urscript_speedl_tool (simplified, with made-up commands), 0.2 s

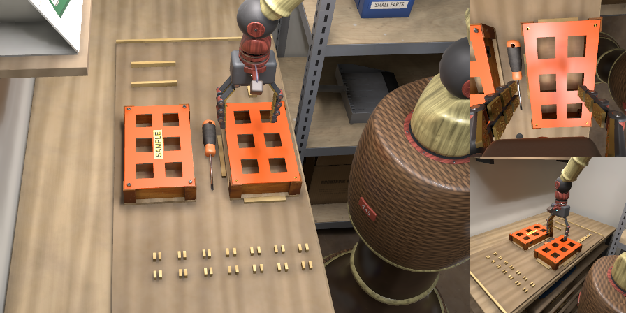R 88 1069 1048, 0 100 -1, 99 0 10, 103. Base. Camera 1208, 4 75 66, 100 -5 0

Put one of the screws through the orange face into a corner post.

speedl(in_tool([0.002, -0.005, 0.002, 0.00, 0.00, 0.00]), a=5)
rq_move(56)
set_base([0.000, 0.000, 0.00])
